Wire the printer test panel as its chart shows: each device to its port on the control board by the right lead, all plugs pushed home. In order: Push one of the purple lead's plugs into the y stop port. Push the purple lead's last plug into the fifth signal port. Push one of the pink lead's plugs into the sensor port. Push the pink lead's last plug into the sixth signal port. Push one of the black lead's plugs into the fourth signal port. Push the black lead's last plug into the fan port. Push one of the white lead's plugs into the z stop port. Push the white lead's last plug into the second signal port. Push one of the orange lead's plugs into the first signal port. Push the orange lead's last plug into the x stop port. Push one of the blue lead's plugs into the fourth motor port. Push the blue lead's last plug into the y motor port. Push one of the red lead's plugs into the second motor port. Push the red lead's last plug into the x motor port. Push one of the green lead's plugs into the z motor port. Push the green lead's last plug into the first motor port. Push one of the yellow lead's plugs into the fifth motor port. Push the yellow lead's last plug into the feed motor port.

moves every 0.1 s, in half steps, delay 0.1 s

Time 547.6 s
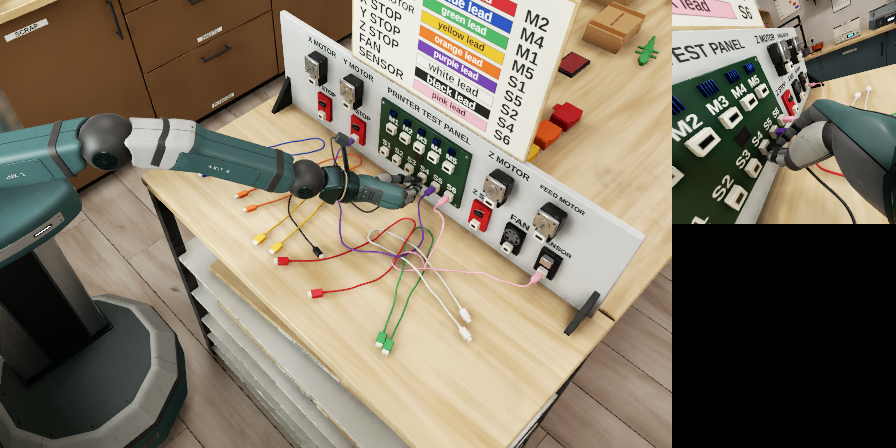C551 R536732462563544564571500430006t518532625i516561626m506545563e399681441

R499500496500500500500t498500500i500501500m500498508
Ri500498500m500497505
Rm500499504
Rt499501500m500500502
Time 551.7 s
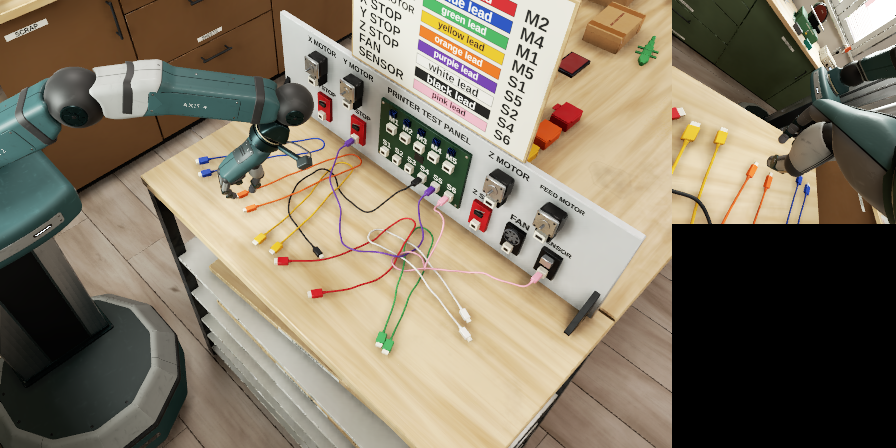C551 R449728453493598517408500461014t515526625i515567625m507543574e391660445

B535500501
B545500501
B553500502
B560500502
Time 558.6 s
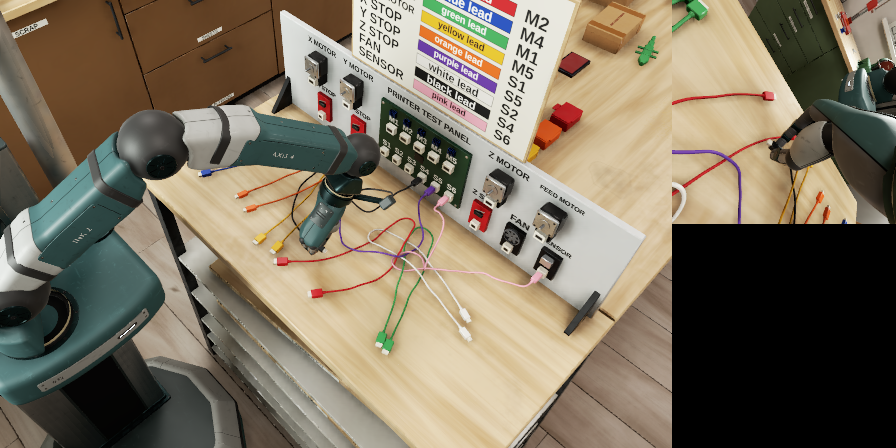C551 R488742430494594533437522426000t516537624i516559626m507544563e433649405

R507486484537438482500
R507488486533436481500
R508490488530436477500
R508490488525434474500
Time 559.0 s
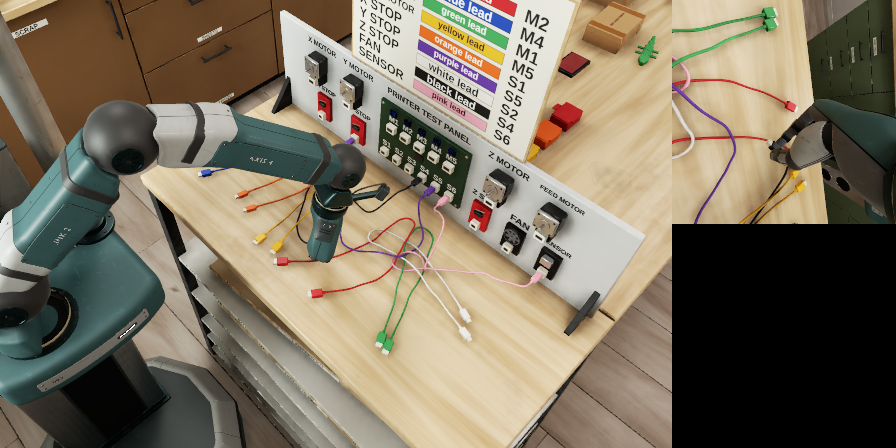C551 R489739428487585551473547416000t516537624i516559626m507545563e427638398

R508492488521434473500
R510494490517432474500
R510496492512430473500
R508500490508430470500
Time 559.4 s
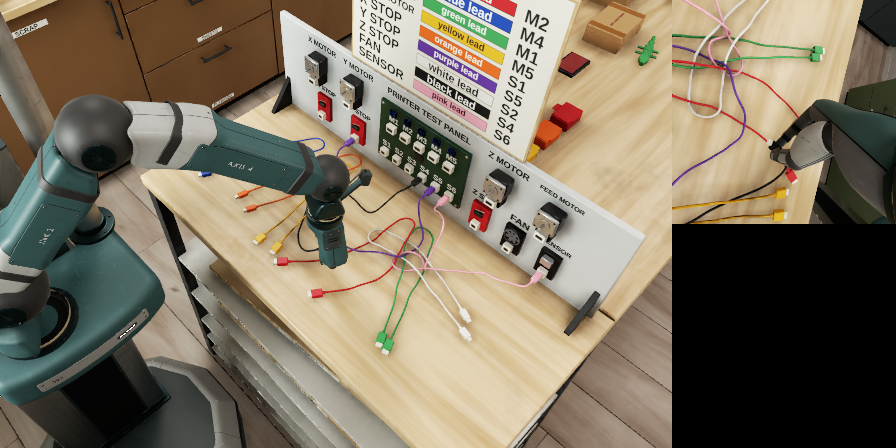C551 R491737425474580555529560426000t516537624i516559626m507545563e421632394

R506502490503430469500
R507502492499430467500
R507504494495430466500
R507506494492428465500
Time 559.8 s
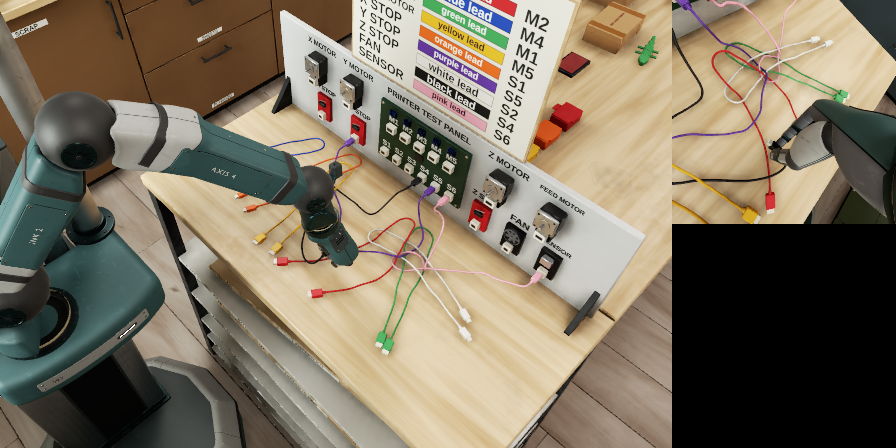C551 R493738423468585541574550455000t516537624i516559626m507545563e417629391

R505510493488430464500
R503512495484430465500
R501514496480430463500
R501514496477432462500
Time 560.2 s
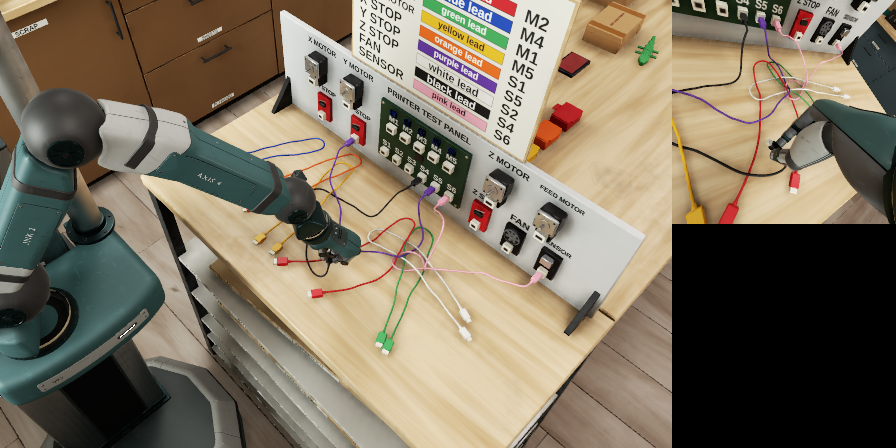C551 R494740421476596517597525497000t516537624i516559626m507545563e414627390

R499514496475438462500
R499514496476446466500
R500518498480460474500
R500522500488476484500
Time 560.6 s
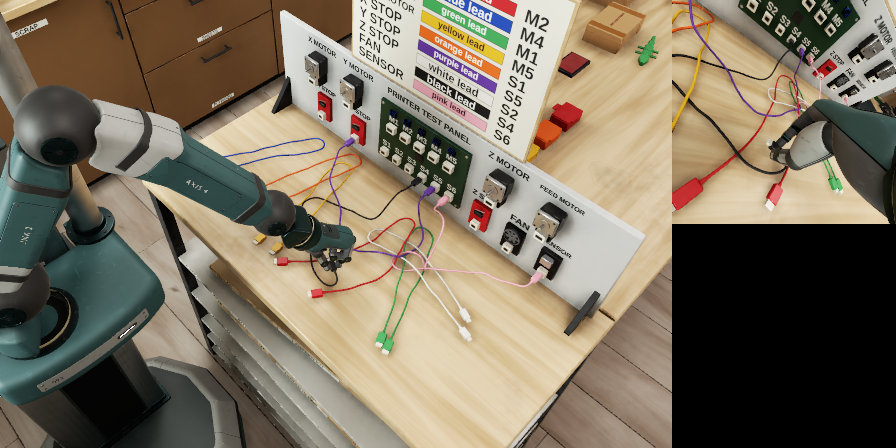C551 R495743419499600495593503536000t516537624i516559626m507545563e412626390

R500524500494488491500
R498526500
R498520500500500500500
hold
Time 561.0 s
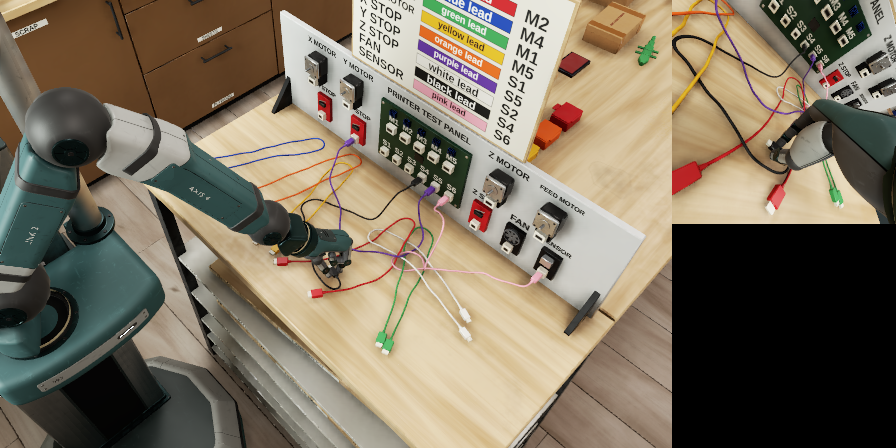C551 R495748419506599491590499543000t516537624i516558626m507545563e415627391

hold
R500512498506510507500
R500514498512522510500t500509498i502491497
R503516495521532512500t500507498
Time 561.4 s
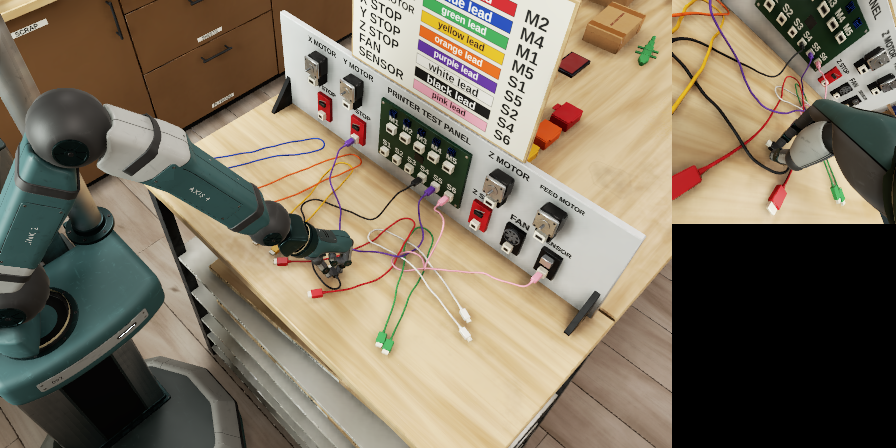C551 R496748419504600494592499539000t516536624i516558626m507545563e415627391

R505516495525538511500i501493498m500500501
R505516495526540509500
R507516494528540506500t503507498m500500502
R509516494529540504500i501494498m500500502
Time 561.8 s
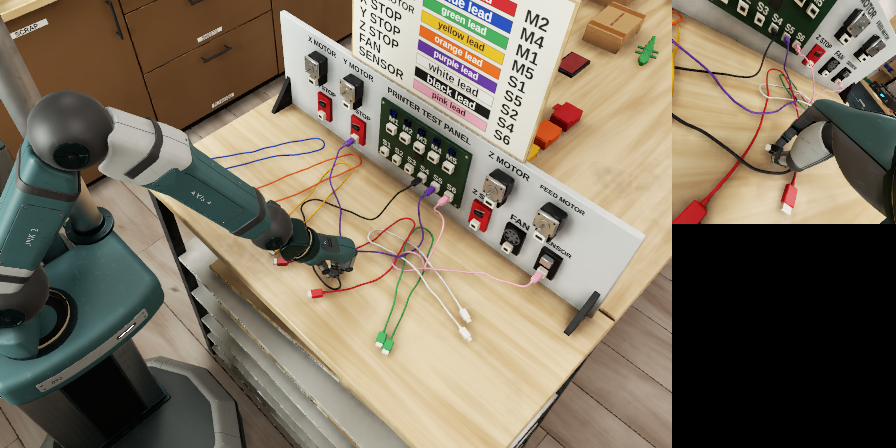C551 R496748419499599511599500513001t512535624i516557626m507545564e416628390

R509518494531540501500m500500502
R507518494530540498500m500500502
R507520494532538495500i501495499
R507520494533538493500t504507499
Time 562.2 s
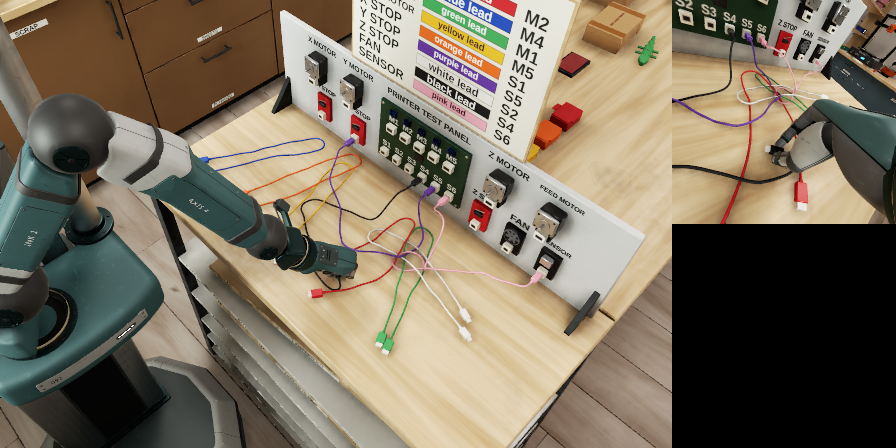C551 R498748418504595532599500486002t511534624i516557626m507544566e416628389

R509522494535536490500
R508522492534534488500m500499501
R508524492536532486500i500494498
R508524490535528482500
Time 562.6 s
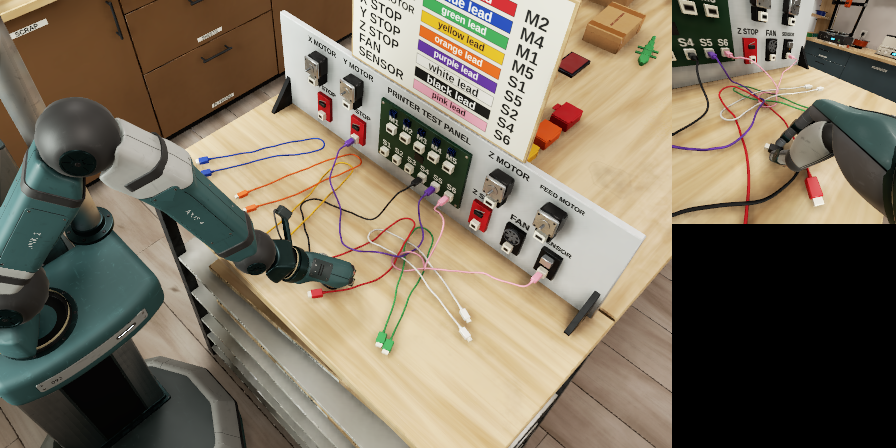C551 R499748418520584551592501462001t516535625i516558626m507544567e418629389

R506524489535526482500
R508524488537524480500
R510524488536522478500
R510524488536518478500
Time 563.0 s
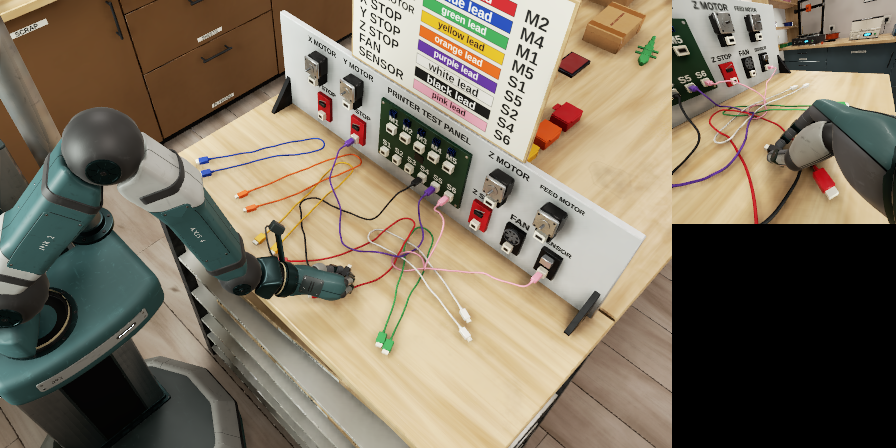C551 R501749417542564565584500446002t518532626i516554625m507544568e424634390

R510522488534516478500
R508520488525512482500
R506518490516506488500
R505516495507504496500
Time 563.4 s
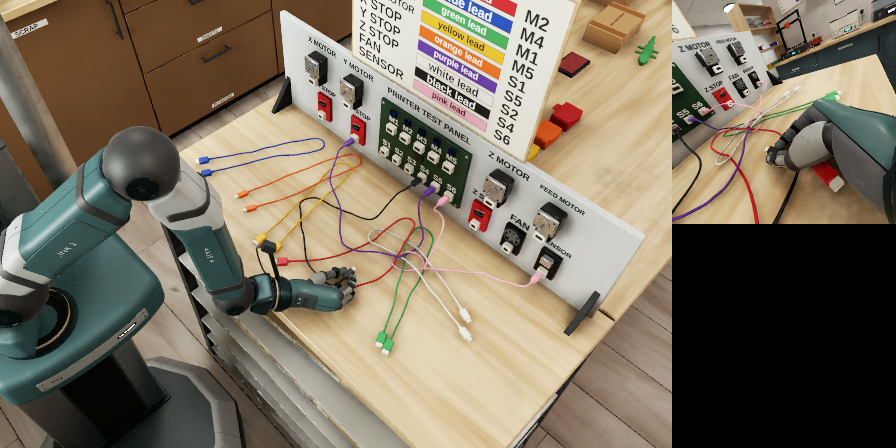C551 R503749415556541572579500438003t518530626i517552624m507544568e434643391

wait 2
Rt497513497i500499500
R503510497t498517495i501495498
R503494497t498520494i501493497m500501498
R507474496m500500497
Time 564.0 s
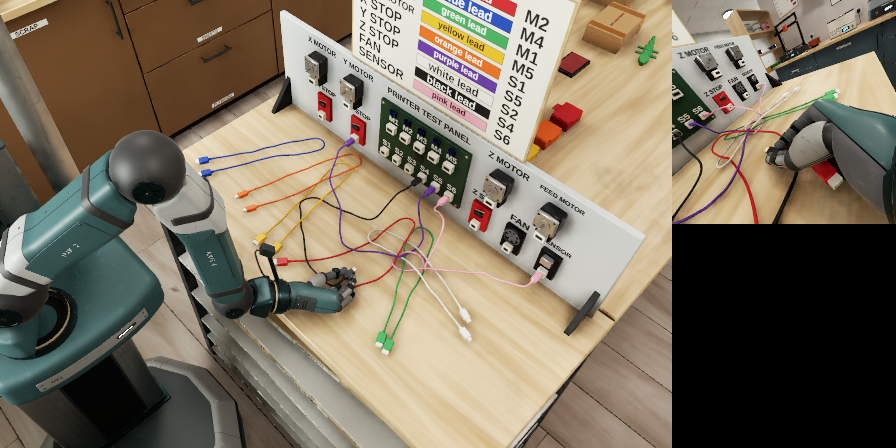C551 R503750415557539572578500438003t518530626i517552624m507544567e435645391

R519448492500502500500
R532434485500504500500t500512497i501492498m500500497
R563448472500508500500t500509498i501495499m500501499
R592470460500510500500t500508498i501494498
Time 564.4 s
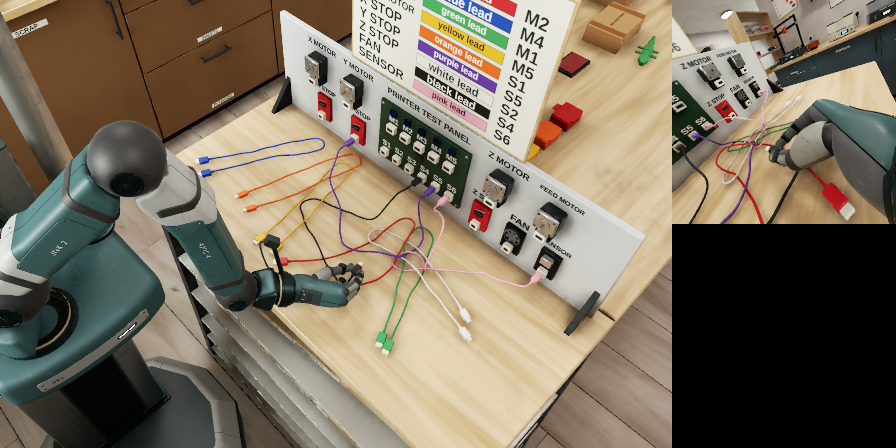C551 R507741414558540571577501436001t516535625i516556626m507544565e429638389

R606484452498512500500i501492497m500500501
R608486450498512500500t500509497i501491497
R607486448500512500500t501510497i502490497
R609486448500510500500t501512496i502489496m500500499
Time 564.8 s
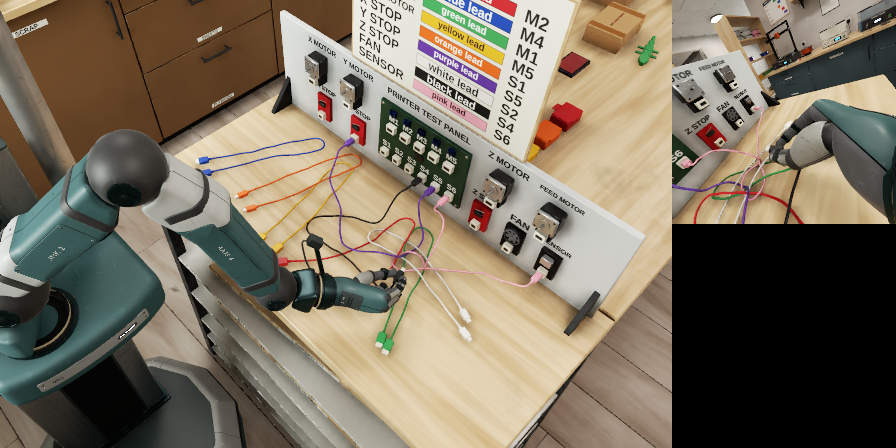C551 R525736407563540567573500432001t515535625i516557626m507545564e431640385

R609488448500510500500t501513496i502487495
R607488446500510500500t501514496i502486495m500501498
R602488449500508500500i502487495
R592488453498508500500
